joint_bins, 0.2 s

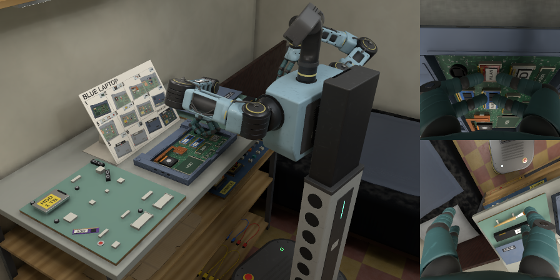R joints 113 85 -81 136 115 -110 -24, 300 -292 1043, 0 0 -100, 20 98 0, 112, tips 19 -66 131, 19 66 131, -19 66 131, -19 -66 131. L joints 97 20 -111 91 95 -83 84, 455 91 838, -5 20 -98, -97 -26 0, 16, tips 19 16 109, 19 -16 109, -19 -11 107, -19 11 107. Torso joints 637. Base. Camera -622 1084 1740, 61 -59 -53, -69 -72 0

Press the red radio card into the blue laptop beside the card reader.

128 127 128 127 128 128 128 255 128 128 128 128 128 128 128 128 128 128 128 128 126 127 127 127 127 129 128 2 128 128 128 128 129 127 128 129 127 128 127 127 128 128 128 128
